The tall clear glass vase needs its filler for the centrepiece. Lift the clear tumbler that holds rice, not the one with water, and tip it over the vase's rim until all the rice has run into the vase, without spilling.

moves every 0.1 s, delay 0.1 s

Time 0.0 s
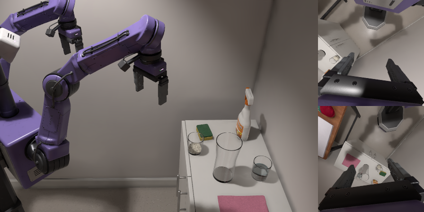C539 R489648444500600500429500571094e418638448 L409658527500600500430500571094e335641541

hold
R501501499499499500500
R503503499497498500500
R507507498493496501500
R511511496489494501500
R516517495484491502500
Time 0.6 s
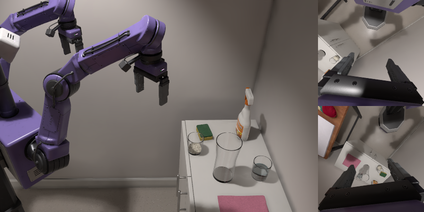C539 R490649444500600496427503569094e420639450 L409658527500600500430500571094e335641541

R521523494480487502500
R526530494477482503500
R529536495475478504500
R531540497475475505500
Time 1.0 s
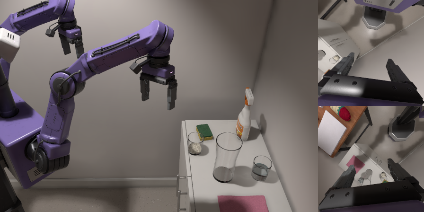C539 R497657441499597474418514555094e423642456 L409658527500600500430500571094e335641541

R531543499476473506500
R531546503478470506500
R530548505480469507500e498509522
R528551509483467507500e496508519
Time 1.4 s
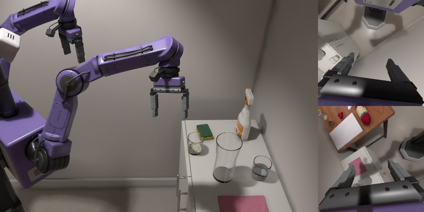C539 R507671441504587450404518523094e424645463 L409658527500600500430500571094e335641541

R527553512485467507500
R525555514488466507500
R524556516490465507500e498498497
R523556519493464506500e499495491
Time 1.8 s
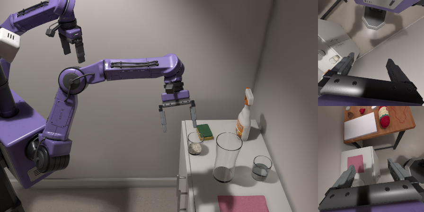C539 R516688444518578440402510484094e423647467 L409658527500600500430500571094e335641541

R521557521495464506500e501494489
R520557524498463505500e502495490
R518557526499463504500e504496489
R516556528501462503500e506496486
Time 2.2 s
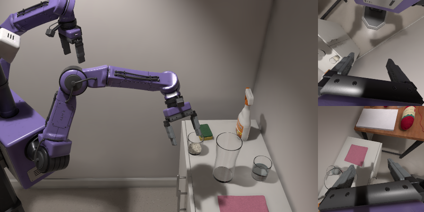C539 R523706451535576446415502447094e424645464 L409658527500600500430500571094e335641541

R514555529502462502500e508496484
R513553530504462501500e511497482
R511552530505462499500
R510550531506463497500
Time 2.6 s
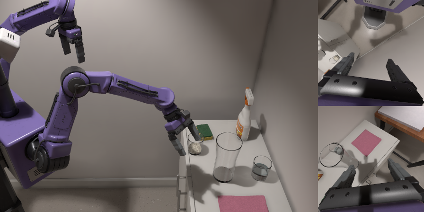C539 R528724460552578466444501417094e427644459 L409658527500600500430500571094e335641541

R508547532507463496500
R506544532508463494500
R505542531508463493500
R503539531509463491500
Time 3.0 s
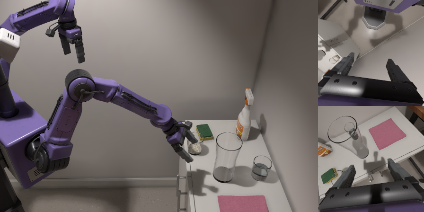C539 R532739470564576495482509402094e433646456 L409658527500600500430500571094e335641541

R502536530509463490500e521520517
R501533530509464488500e524524518
R500530528508465486500e530526508
R500526527508466483500e536527496
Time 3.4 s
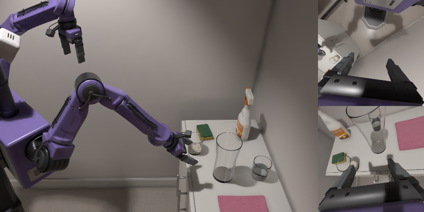C539 R533751480567568529524518405094e440653461 L409658527500600500430500571094e335641541

R499523525509466482500e540529486
R498520524509467480500e542531481
R497518523509468479500
R496515521508471479500
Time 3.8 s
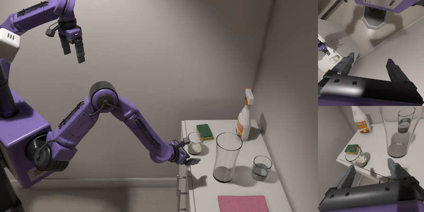C539 R532759488562551560560517422094e453663457 L409658527500600500430500571094e335640541

R496512518507474480500
R496509514506479482500
R497506511505483485500
R498504508504488488500
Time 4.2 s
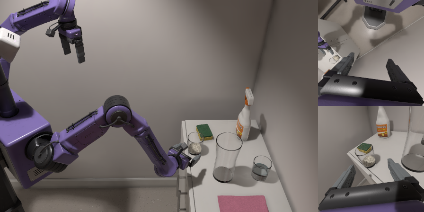C539 R531763494552533579582506443094e462673451 L409658527500600500430500571094e335640541

R498503506503492492500
R498502503502495495500
Re502505501
hold
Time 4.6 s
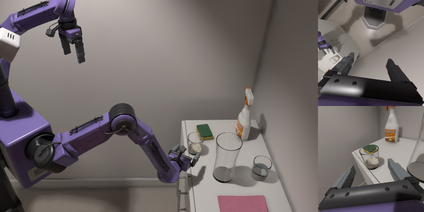C539 R531764496547526584587500451094e464677449 L409658527500600500430500571094e335640541

hold
hold
R501500501
R503503505
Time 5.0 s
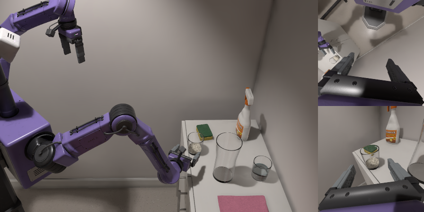C539 R531764496546526585588500452094e464677450 L409658527500600500430500571094e335640541

R506506512
R511513524e506517503
R517518536
R522521543
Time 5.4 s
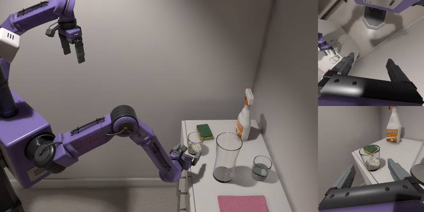C539 R534768502546526585588500452094e466681451 L409658527500600500430500571094e335641541

R524521546
R522517543
R518514536
R513509527e498521517
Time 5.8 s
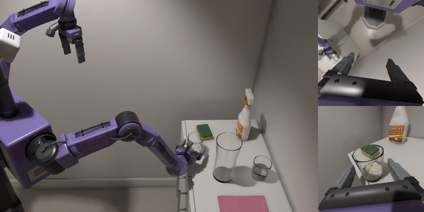C539 R541774516546526585588500452094e467692457 L409658527500600500430500571094e335641541

R508506518
R505503510
R502501505500500500460
R501500503500500500460
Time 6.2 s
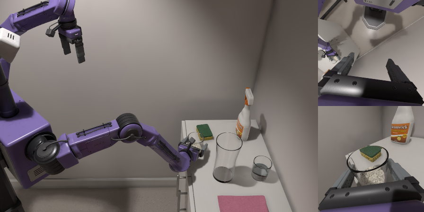C539 R544775521546526585588500452093e467696460 L409658527500600500430500571094e335641541

R501500502500500500460
R501500501500500500490
R501500501500500500490
R500500501500500500490
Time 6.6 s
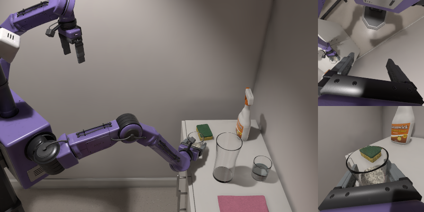C539 R544775521546526585588500452079e467697460 L409658527500600500430500571094e335641541

hold
R500500500
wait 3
R500496500
R500491500
R500480500
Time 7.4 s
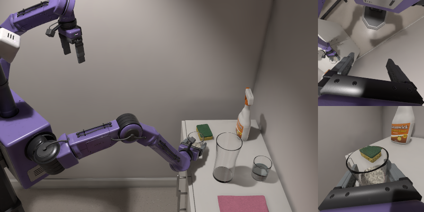C539 R544775521546526585588500452079e467696460 L409658527500600500430500571094e335641541

R500469499
R500456498500502500500e492464498
R501446496500503500500e487456498
R502440494500506500500e483451498
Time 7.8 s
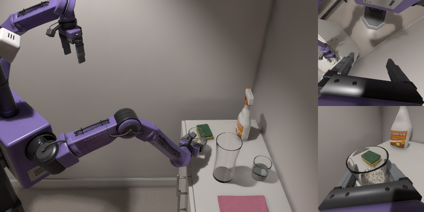C539 R544763521547526584587500451079e464686460 L409658527500600500430500571094e335641541

R504438491500509500500e480450496
R506439486500512499500e477452495
R508441482500513499500e476456494
R510451478500512500500e479465493
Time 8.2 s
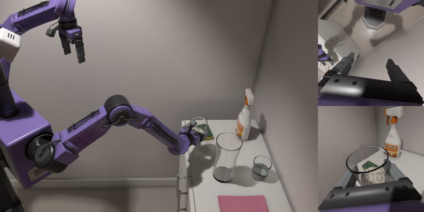C539 R546744517557526578581500441079e457670458 L409658527500600500430500571094e335641541

R511461477500510500500
R510476480500507500500
R507485485
R504493491
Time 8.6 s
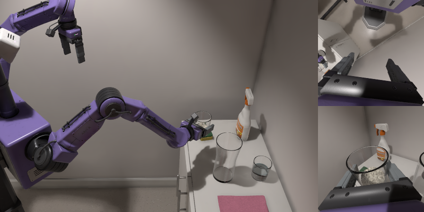C539 R549734510564526572575500434079e453663456 L409658527500600500430500571094e335641541

hold
hold
hold
hold
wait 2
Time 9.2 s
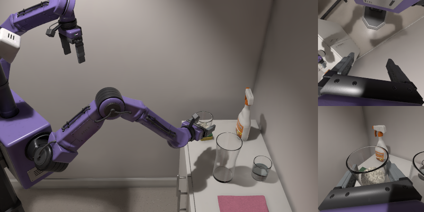C539 R550733509564526572575500434079e453663455 L409658527500600500430500571094e335641541

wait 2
R499498500502501501500
R500497499504501503500
R501495498508502507500
R503492497513503511500
R506487496518504516500e508500479
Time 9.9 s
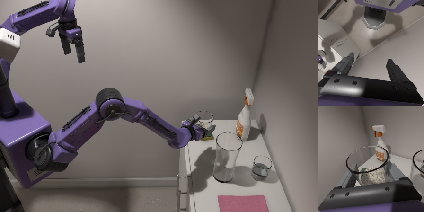C539 R550732509564525573573509433079e454663452 L409658527500600500430500571094e335641541

R508483494522504519500e509501474
R510478492525505522500e508501470
R512474489526505523500e507501467
R513471487527505523500e506501467
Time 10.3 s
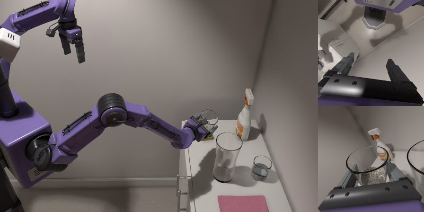C539 R553727507563520575564543436079e457663443 L409658527500600500430500571094e335641541

R514470485526505523500
R515473484526505523500
R516476484526505523500
R515482485527505523500
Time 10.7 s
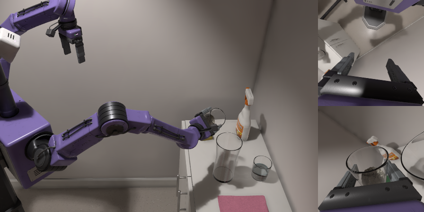C539 R558718502563513577545574451079e459664433 L409658527500600500430500571094e335640541

R513485486527505522500e506512477
R511489487526504521500e506512481
R509491489524503519500
R508493491521503518500
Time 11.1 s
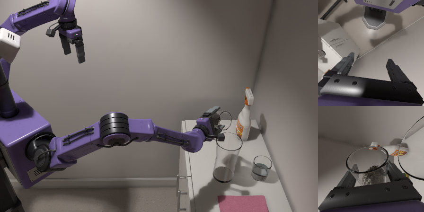C539 R562714497564506577523594474079e461668426 L409658527500600500430500571094e335641541

R507495492519503516500
R506495493518502515500
R504496494516502513500
R504496494515501512500
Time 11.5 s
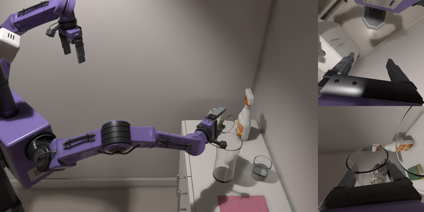C539 R564713495565501576505600494079e462672421 L409658527500600500430500571094e335641541

R504496494513502511500e502505494
R503495495513501510500e502505495
R503496495512501509500
R503496495512501509500
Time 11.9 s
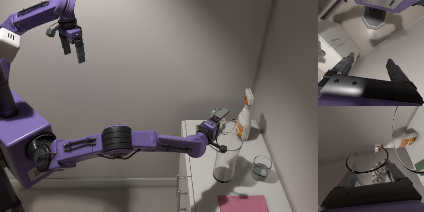C539 R566712493567497574493599509079e463674419 L409658527500600500430500571094e335640541

R504497495512501509500
R504496495512501510500
R504496495512501510500
R503496494513501510500
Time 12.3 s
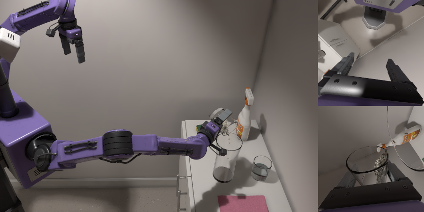C539 R567711491568495573483596523079e463676417 L409658527500600500430500571094e335640541

R503496494513501509500
R504496493513501509500
R504495493512501509500e501505496
R505495493512500509500e500504496
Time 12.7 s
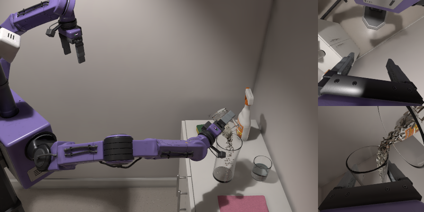C539 R569710489570491571474589536079e464678414 L409658527500600500430500571094e335641541

R504494493512500508500e501505496
R503495494510500507500
R502496496507501505500
hold
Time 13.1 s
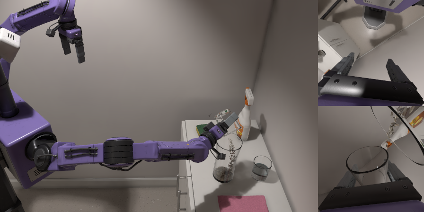C539 R570709487571489570467582546079e464680413 L409658527500600500430500571094e335641541

R500498499502500501500
hold
hold
hold
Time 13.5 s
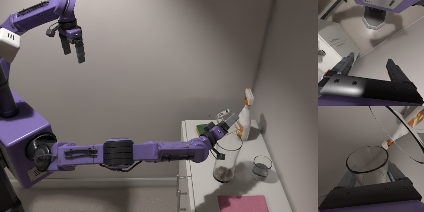C539 R570709487571488570466581548079e464680413 L409658527500600500430500571094e335641541

hold
hold
hold
R498498502498500498500
R497497504494500496500
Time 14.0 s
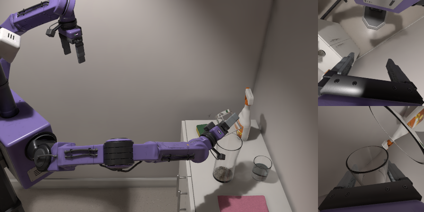C539 R570709487571488570466581548079e464680413 L409658527500600500430500571094e335641541

R494497508487500491500
R491497511481499486500
R489498514475498481500e495482514
R488499515471498477500e494479517
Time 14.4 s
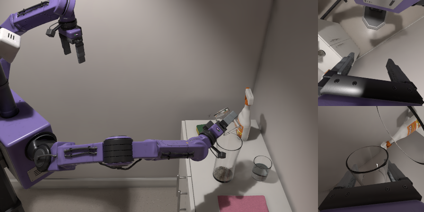C539 R569708489569492572475590535079e463676415 L409658527500600500430500571094e335641541

R488500515468497475500e494478520
R488502514467497474500e493479520
R488503513467497474500e493481520
R487504513468496473500e492482521
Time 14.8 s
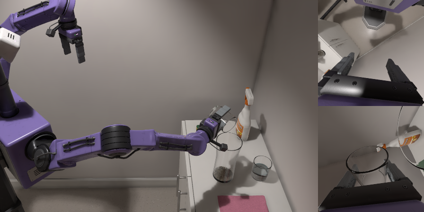C539 R565709494566500575501600499079e461670422 L409658527500600500430500571094e335640541

R486506515469496473500e492484522
R485510517469495473500e492485525
R482517522469495473500e493487528
R479524526469494473500e494490532
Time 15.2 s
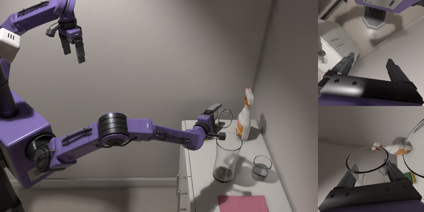C539 R561711499563508577531589466079e459665429 L409658527500600500430500571094e335641541

R476533529470493473500e497495535
R476541530471491473500
R477549529472490474500
R478554527473488474500
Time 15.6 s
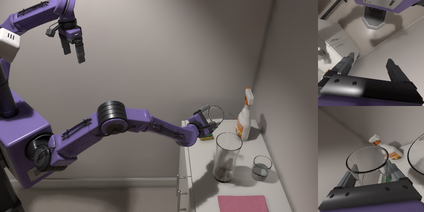C539 R554722508561516578557559443079e458664441 L409658527500600500430500571094e335641541

R479556524474487474500e505519539
R481556521475486474500
R483558519477486475500
R486560516481486478500
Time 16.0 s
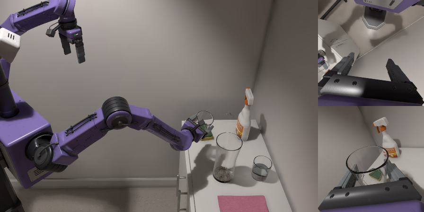C539 R547741516555523580578522441079e460671453 L409658527500600500430500571094e335640541

R489561512488488485500e513542521
R493558508494490492500
R495553505
R497546503
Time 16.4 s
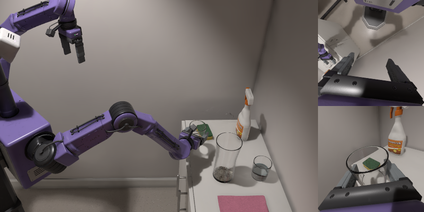C539 R544760521548526584587500450079e465685458 L409658527500600500430500571094e335641541

R498537501500499500500
R499529500
R499520500
R499514500e500512505
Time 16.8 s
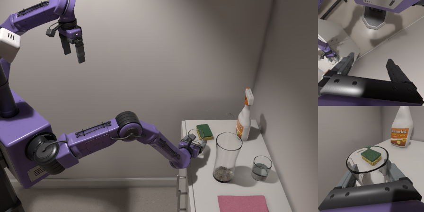C539 R544773521546526585588500452079e467695458 L409658527500600500430500571094e335641541

Re500507504
R499503500
hold
hold
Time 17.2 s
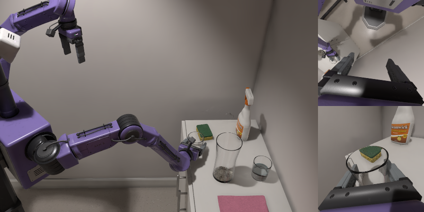C539 R544775521547526585588500452079e467696459 L409658527500600500430500571094e335641541

hold
R499500499500500500515
hold
R499500498
R499499497
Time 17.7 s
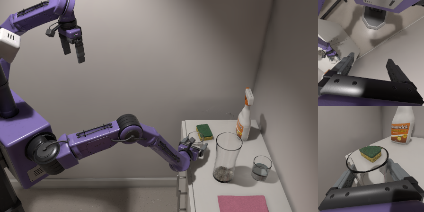C539 R544775521547526585588500452094e467696459 L409658527500600500430500571094e335641541

R497498493
R493496488
R487491477
R482485467e499470482
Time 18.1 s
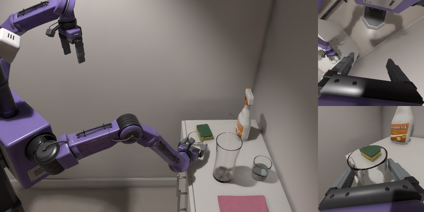C539 R542775519547526585588500452094e467693457 L409658527500600500430500571094e335641541

R478480460e498465477
R477475458e495462476
R478472459e492461474
R479468462e489461476
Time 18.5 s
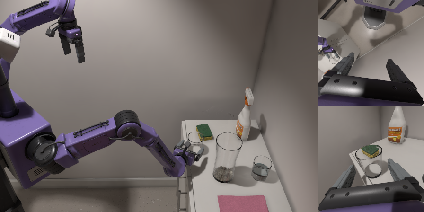C539 R535768506547526585587500452094e466681449 L409658527500600500430500571094e335641541

R482467467
R485468472
R489474480
R493481487
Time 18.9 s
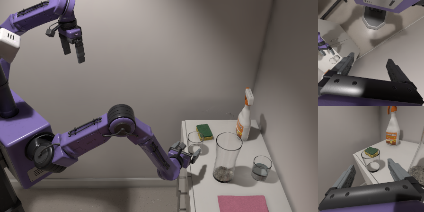C539 R530758496547526585587500452094e462670443 L409658527500600500430500571094e335641541

R497489493
R499495497
hold
hold
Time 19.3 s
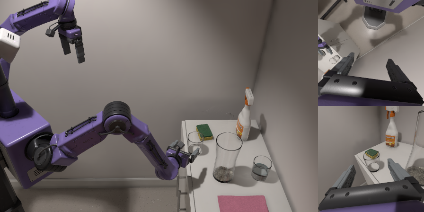C539 R528754493547526585588500452094e461668441 L409658527500600500430500571094e335641541

hold
hold
hold
hold
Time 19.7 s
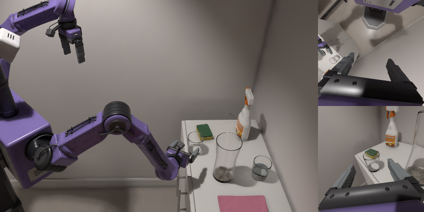C539 R528754493547526585588500452094e461668441 L409658527500600500430500571094e335641541

hold
hold
hold
hold
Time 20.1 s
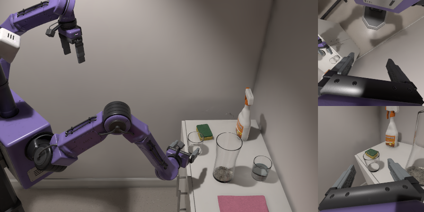C539 R528754493547526585588500452094e461668441 L409658527500600500430500571094e335641541

done
